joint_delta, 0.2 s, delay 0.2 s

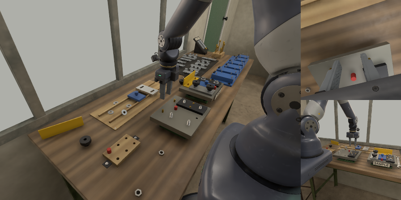R joints 23 40 100 -1 40 -22, 431 -160 99, -1 -1 -100, -2 -100 1, 41. Torso joints 535. Base. Camera 157 352 438, 48 -69 -54, -81 -58 2

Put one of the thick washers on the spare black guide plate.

R417597341508558577500 B500500500
